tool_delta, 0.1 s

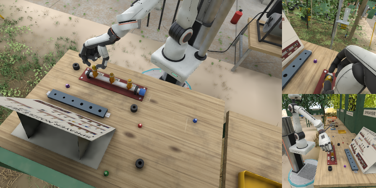R -184 664 589, -13 91 -39, -95 0 31, 13, tips 24 42 155, 25 92 157, 9 61 105, -14 57 94, -30 56 84. Camera 767, 8 83 55, 100 -9 0

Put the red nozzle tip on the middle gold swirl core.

R508495484500500500501t500500500i500500500m500500500r500500500l501500500
